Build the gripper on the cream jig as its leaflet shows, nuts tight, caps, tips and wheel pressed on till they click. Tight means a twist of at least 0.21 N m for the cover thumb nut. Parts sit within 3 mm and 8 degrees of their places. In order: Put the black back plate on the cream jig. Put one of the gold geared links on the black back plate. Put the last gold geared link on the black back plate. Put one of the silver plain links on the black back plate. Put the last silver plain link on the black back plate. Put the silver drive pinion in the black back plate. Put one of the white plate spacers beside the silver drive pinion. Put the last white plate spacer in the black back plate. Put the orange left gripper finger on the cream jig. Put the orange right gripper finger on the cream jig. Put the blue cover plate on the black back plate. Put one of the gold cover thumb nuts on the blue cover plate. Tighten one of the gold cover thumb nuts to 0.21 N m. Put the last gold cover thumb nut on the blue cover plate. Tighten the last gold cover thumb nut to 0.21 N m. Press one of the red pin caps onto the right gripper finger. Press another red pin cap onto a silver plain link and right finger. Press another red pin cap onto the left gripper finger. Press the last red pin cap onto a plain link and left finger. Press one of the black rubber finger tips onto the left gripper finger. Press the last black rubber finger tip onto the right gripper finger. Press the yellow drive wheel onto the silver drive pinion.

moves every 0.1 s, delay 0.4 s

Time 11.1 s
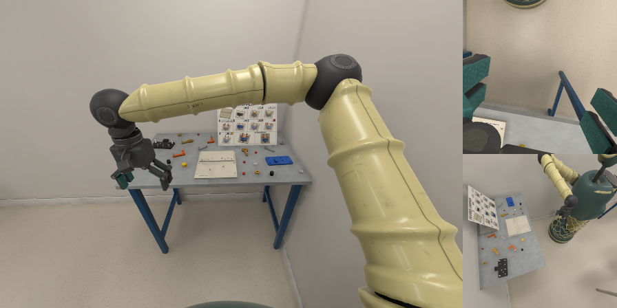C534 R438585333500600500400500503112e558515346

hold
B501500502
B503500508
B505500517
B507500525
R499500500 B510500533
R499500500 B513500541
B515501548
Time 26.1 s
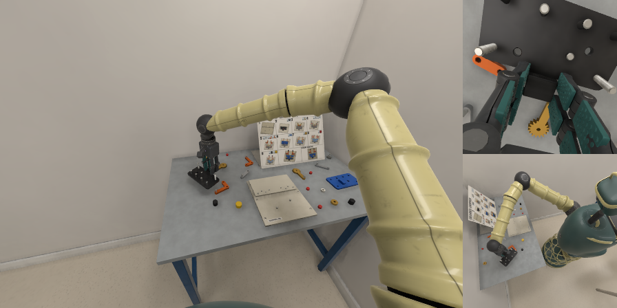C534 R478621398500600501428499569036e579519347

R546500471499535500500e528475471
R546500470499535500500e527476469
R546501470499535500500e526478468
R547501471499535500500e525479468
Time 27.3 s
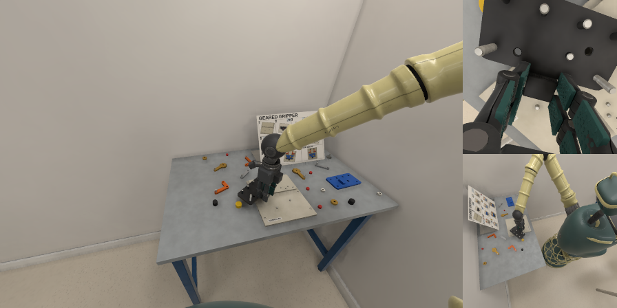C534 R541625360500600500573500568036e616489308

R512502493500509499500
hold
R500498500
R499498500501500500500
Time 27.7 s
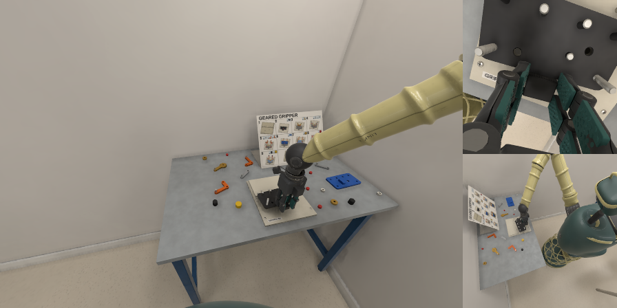C534 R558627350500600500595500530036e621483295

hold
hold
hold
R501501501501499500500
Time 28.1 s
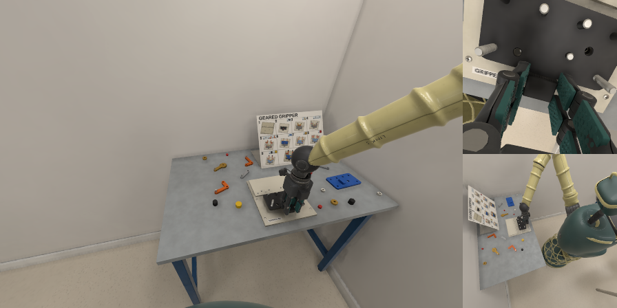C534 R561628348500600499597500523036e621482294

R503502501
R502502501
R500501500
R499503500
R499505500
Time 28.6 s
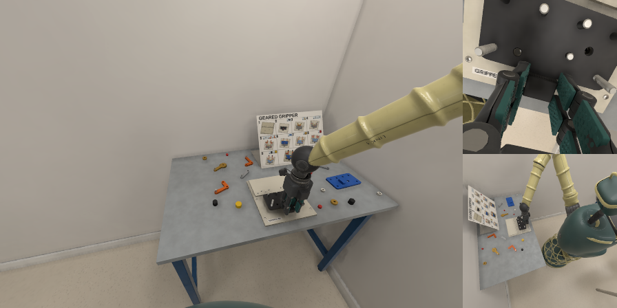C534 R561628348500600500597500523036e621482294

R500506500
R500507500
R500504500
hold
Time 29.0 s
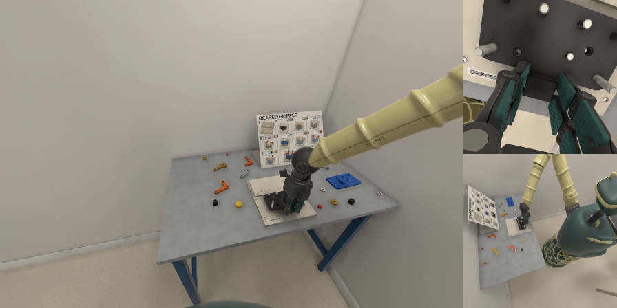C534 R561630348500600500597500523036e621482295

R500501501500500501500
R500499500
R500500500501500500510
R499500500500500500508
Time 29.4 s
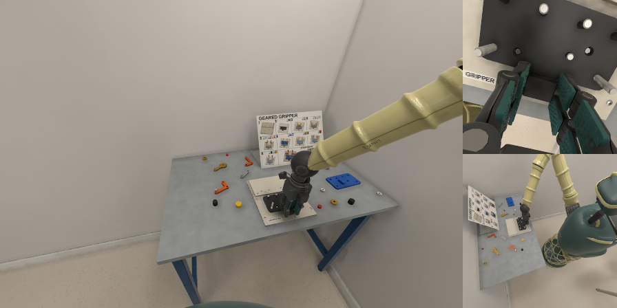C534 R562632349501600501597499523036e620483297

hold
R500500500
R500499500
R500492500
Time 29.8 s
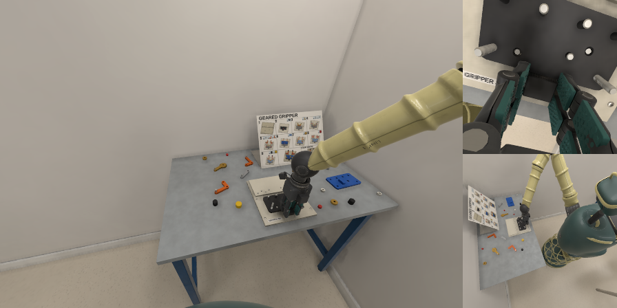C534 R562633348500600500597500523036e620483297

R500485500
R502479503
R506475509500499500500
R512472519
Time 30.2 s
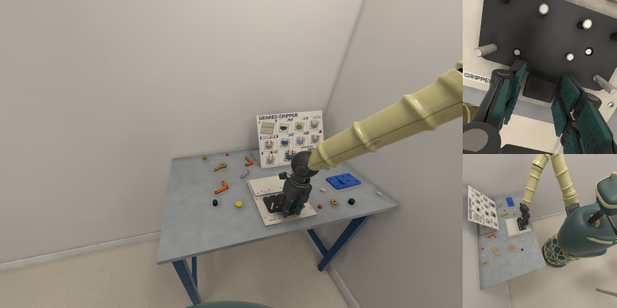C534 R562633349500600500597500523044e621484297

R517473527500498500500
R523483536500497500500
R527495542e511515510
R528504545500498499500
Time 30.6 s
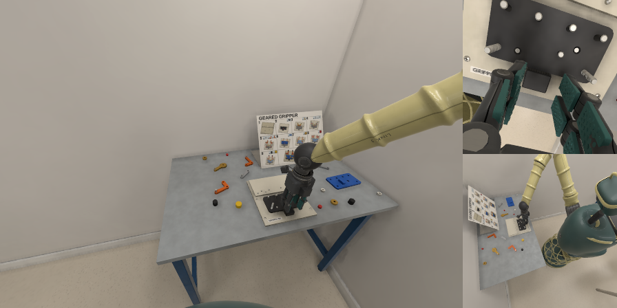C534 R563624350500600500597500524044e625482291

R528508544500497499500
R528510543500497500500
R528512543501497500500
R527514543501497499500
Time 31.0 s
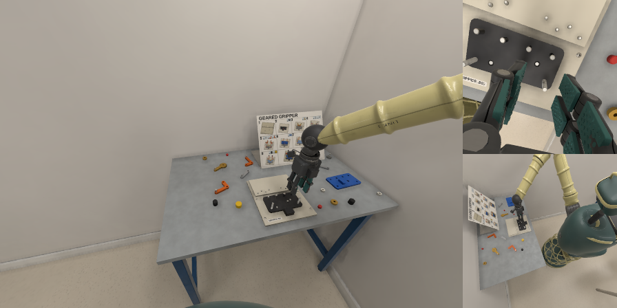C534 R572616365499600500596501527044e633487289

R526515542501497499500
R524514538
R521513532501498500500e499517518
R514510523
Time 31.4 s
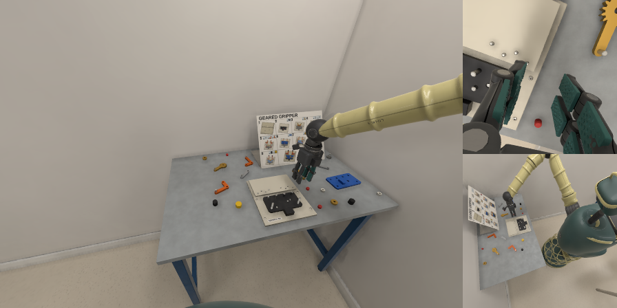C534 R584620385499600499595501531044e636497298

R508506515501499499500
R504503507
hold
hold
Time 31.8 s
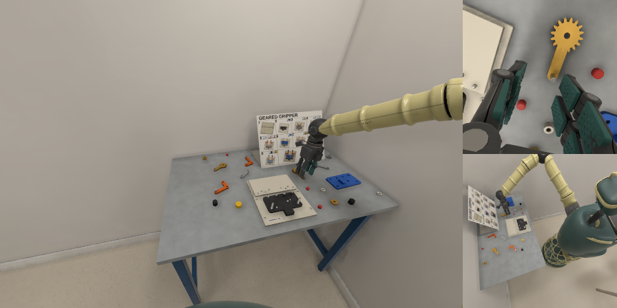C534 R595626401499600499594501534044e637506307

hold
hold
R499499500
hold
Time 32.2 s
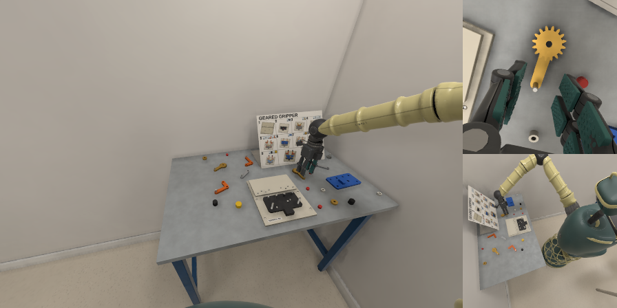C534 R597628405500600500594500535044e637509310

R498499500
hold
R499499500
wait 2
R500508498500501500492
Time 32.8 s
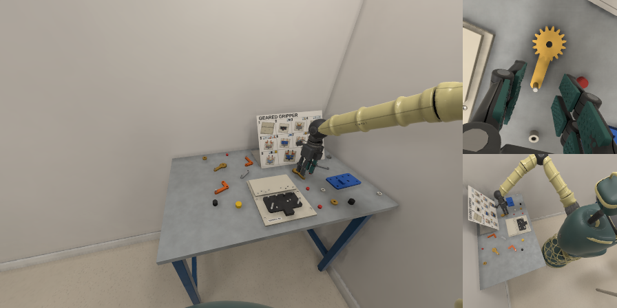C534 R597628405500600500594500535044e636508310

R500516497
R500518498500501500500
R499514500
R499509500
R499506499
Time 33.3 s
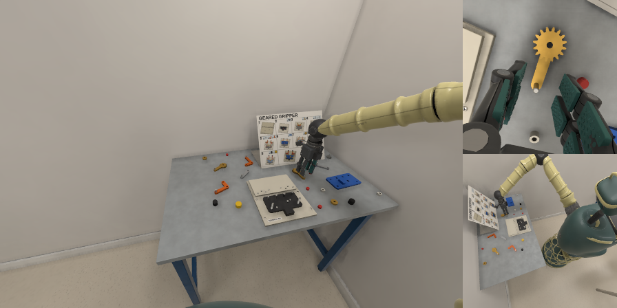C534 R597629405500600500594500535043e637509310

hold
R500501500
hold
hold
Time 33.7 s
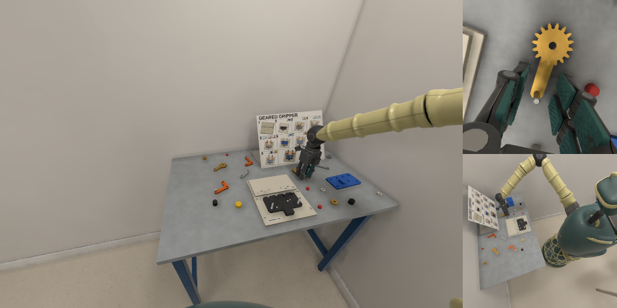C534 R597636405500600500594500534036e636511312

R499499500500500500464
hold
hold
hold
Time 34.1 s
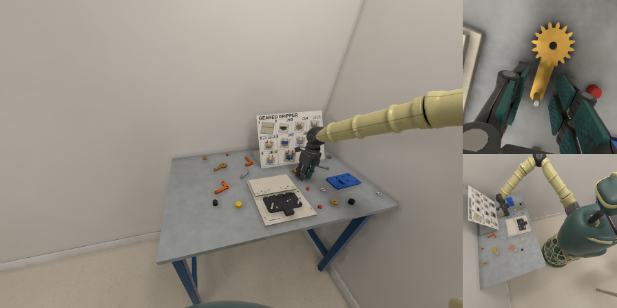C534 R597637405500600500594500534036e636512313

R500499500
R500496500
R499492499500499500500
R496485497500492500500
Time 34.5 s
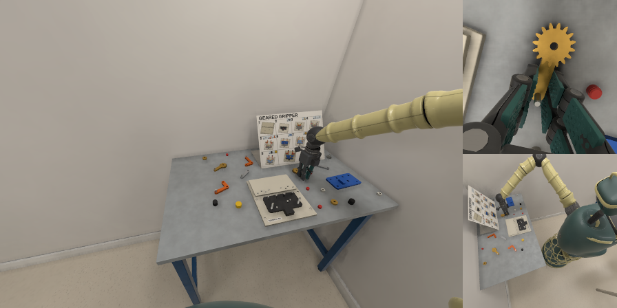C534 R597637405500600500594500534016e636512313

R492480494500483500500
R487477492500473500500
R484478489500466500500e509498488
R483483488500462500500e509501491
R482489487500460500500e510505493
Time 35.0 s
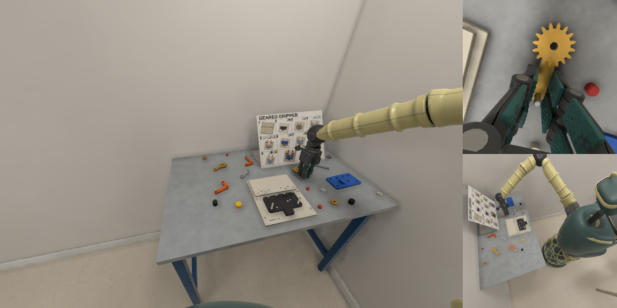C534 R597634404500600500592500539016e637511311

R482493488500460500500e510507495
R482495488500461501500e509508496
R482495488500461501500
R482496487500460500500
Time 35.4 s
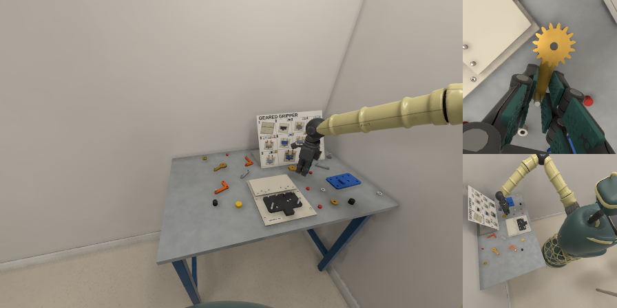C534 R590625400500600500563500577016e641510307

R482497487500460500500
R482498488500460500500
R482498488500460500500
R482499488500460500500
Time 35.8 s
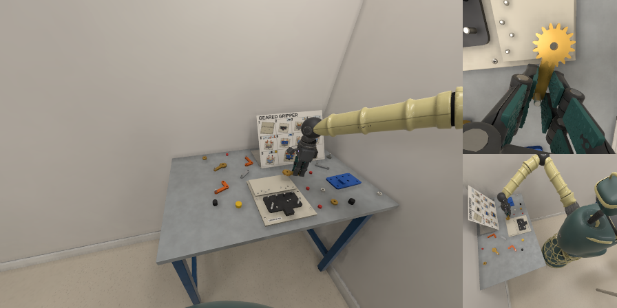C534 R583622394500600500508500600016e645513305

R482502487499461501500
R482506488499461500500
R484507489500464500500
R486507491500470501500
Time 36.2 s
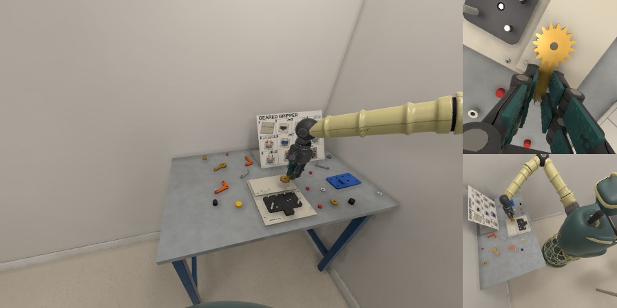C534 R575621389501600501449500586016e648517305

R490505493500478501500
R493503495500486500500
R497501497500493500500
hold
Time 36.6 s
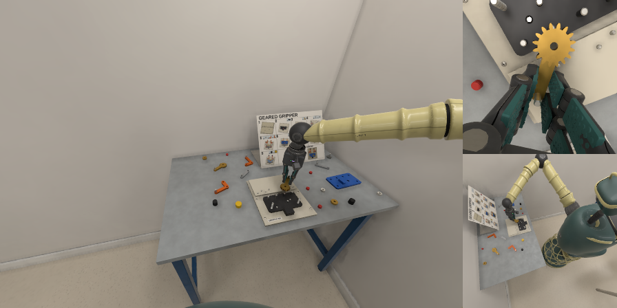C534 R568624383501600500410500543016e649521307

hold
R499499500
hold
R498500500
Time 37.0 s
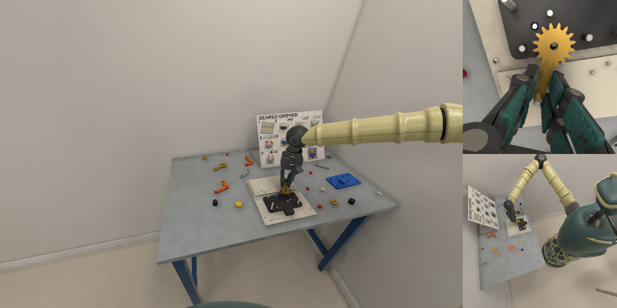C534 R565626381500600500402500521016e649523308

R498501499499499500500
R498501499
R499502500
R499503500
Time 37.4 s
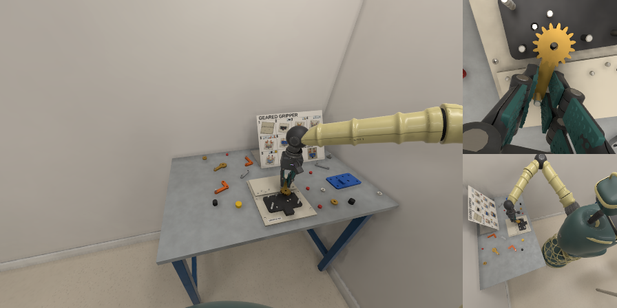C534 R564626381500600500402500521016e649523308

R499505500
R499507500
R500509500
R500509500
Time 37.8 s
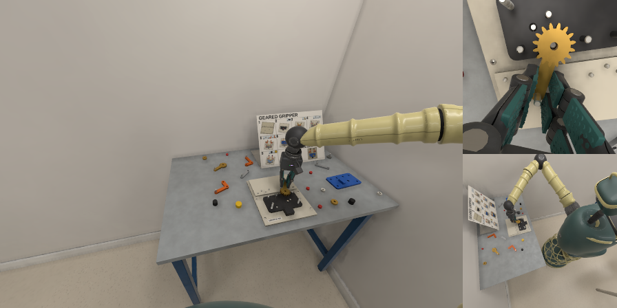C534 R564627381500600500402500520016e649523308

R499508500
R499504500
hold
hold
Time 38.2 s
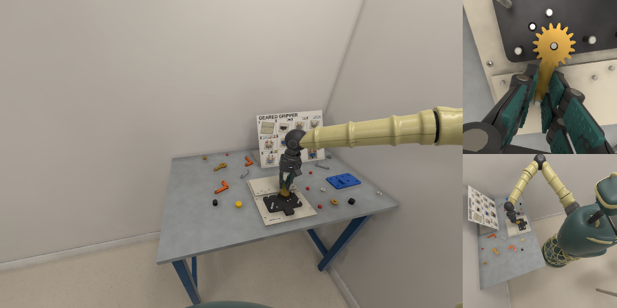C534 R564630381500600500402500520016e648524310

hold
R500500500500500500510
R500500500500500500507
hold
hold
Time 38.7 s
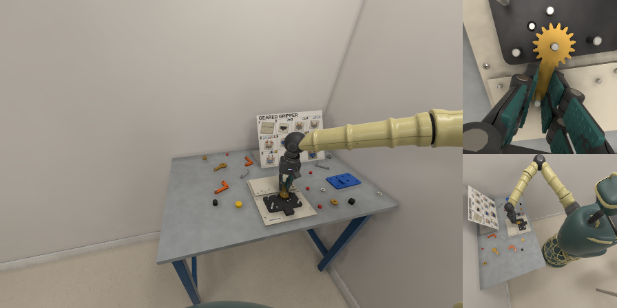C534 R564632381500600500402500520016e648525310

R500498499
R500485499e499490495
R498471500e499486492
R492469503501502500500
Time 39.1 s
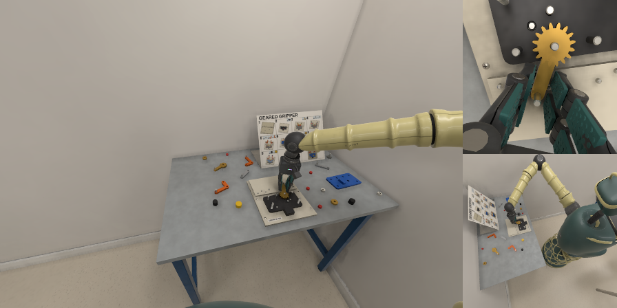C534 R564632381500600500402500520022e648525310

R484477507500504500500
R472486514499506499500
R461492519500508499500
R454497520500510500500
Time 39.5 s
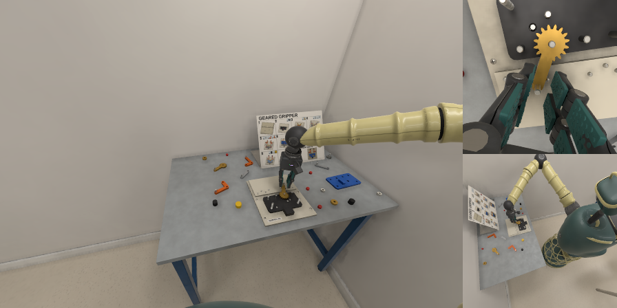C534 R563624381500600500402499520023e648522308

R453500520500511501500
R454503522500511500500
R454505522501510500500
R452504522501510501500
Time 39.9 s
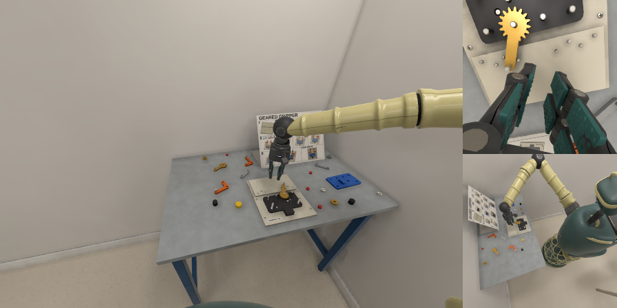C534 R550619387501600500405501530023e639517315

R453504521501511501500e455499525
R454505522501511500500e454500523
R453506521500510500500e455504522
R454506521500510501500e456506521
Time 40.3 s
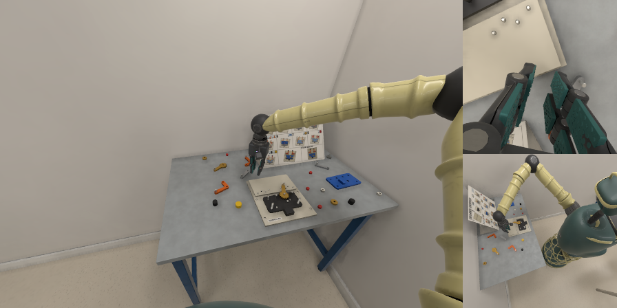C534 R530620397501600500411501545023e620515328

R454506522501510501500
R454507522501510500500
R455509521501510500500
R460509519501510500500
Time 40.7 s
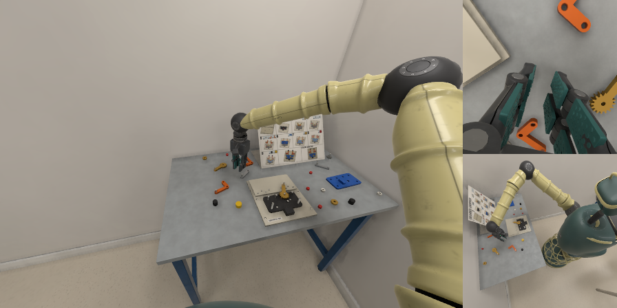C534 R509622406500600499419501559023e600516339

R466507516501508501500
R475505512501506501500
R484504508501504500500e482504503
R493502504e490500501
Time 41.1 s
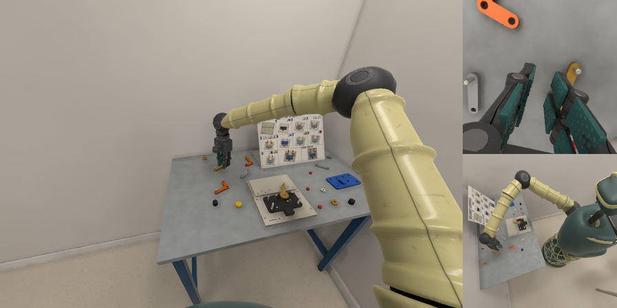C534 R489626415501600499429501570023e580521347

Re498499500
R500499500
hold
R500501500500500500513
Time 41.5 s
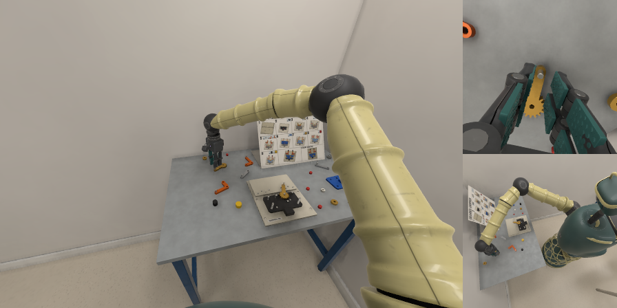C534 R479628419501600500435501576023e567525350

R501509499500497500500
R502516498500494500500
R502518498500495500500
R501514499
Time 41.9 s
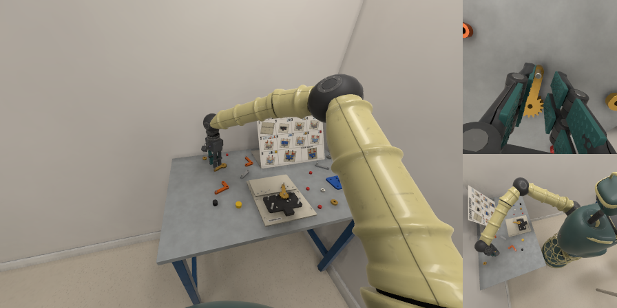C534 R479628420500600500435500576023e567525351

R500510499
R500506500
R500503500
R500501500
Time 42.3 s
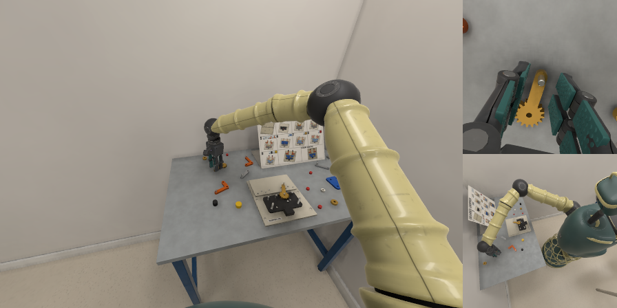C534 R480635419500600500430500572036e567528352

hold
hold
hold
hold
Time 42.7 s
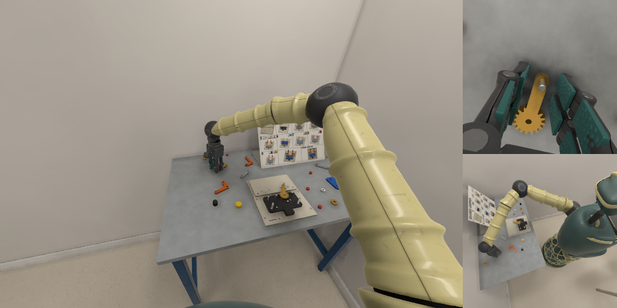C534 R480637419500600500430500572036e567530353

R500500500
hold
hold
R500500500500500500464
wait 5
R500498500
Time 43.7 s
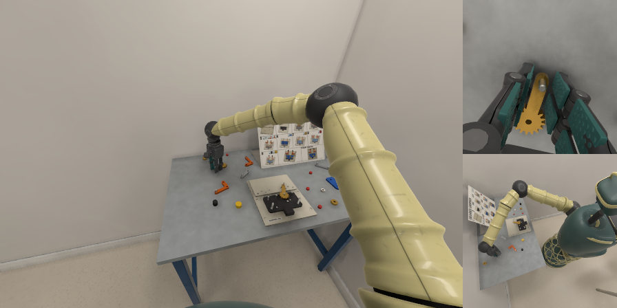C534 R480637419500600500430500572015e567530353

R500495500
R503488498500502500500
R508481494500506500500e507483492
R516476488500512500500e514475487
R526476481500520500500e522470483
R534478477500525500500e527466479
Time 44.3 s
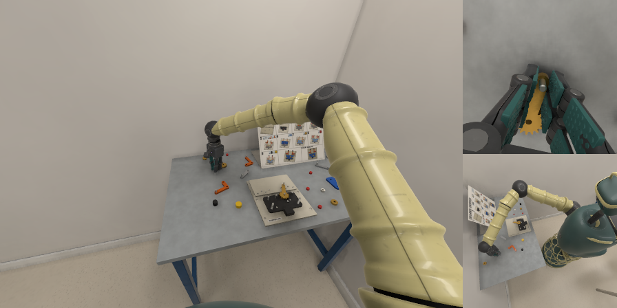C534 R480637419500600500430500572016e567530352

R537481474499528500500e528466476
R539486473499529500500e526468475
R540493472499530499500
R541497472499531499500
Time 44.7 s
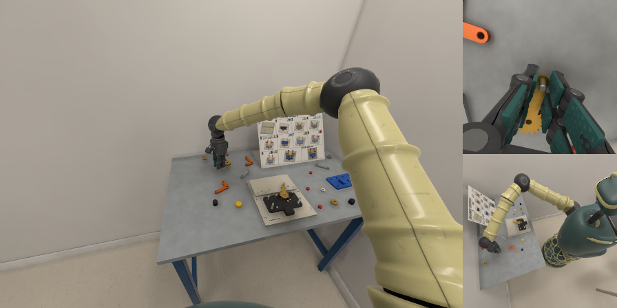C534 R487628414500600500445500583016e574519347

R541499472499531500500
R541500472500531500500e518473473
R541500471500531499500e514473472
R540501471499531499500e512475473
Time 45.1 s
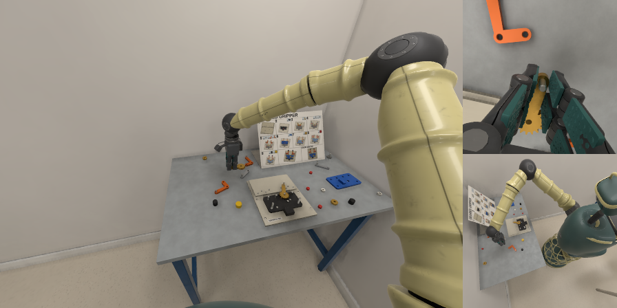C534 R504622403500600500485499599016e586505337

R540502472499531499500e511477473
R538504474499528499500e508480476
R534507477499525500500e505484480
R526507482499520500500e502488486
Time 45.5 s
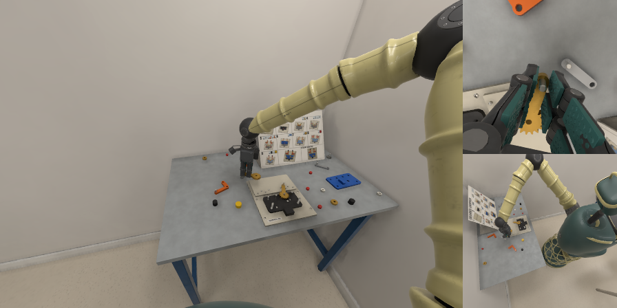C534 R522622391499600501532499595016e595494325

R518506488500514499500e500493491
R510504493500508499500e498496496
R503501497
hold
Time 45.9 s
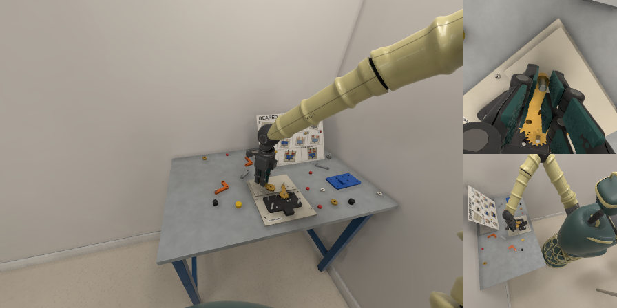C534 R539624380499600500569500572016e599485314

hold
hold
R501500500
R502502500
